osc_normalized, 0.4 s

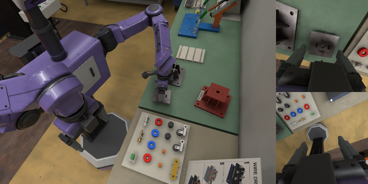R 389 -169 333, 0 0 -100, 0 -100 0, 94. L 412 239 63, 0 1 -100, 38 -92 -1, 94. Base. Camera 626 -225 767, -37 45 -81, 83 55 -7

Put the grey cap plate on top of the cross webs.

[0.000, 0.000, 0.000, 0.000, 0.000, 0.000, -1.00, 0.004, -0.007, -0.056, 0.002, 0.001, -0.013, -0.99, 0.000, 0.000, 0.000]
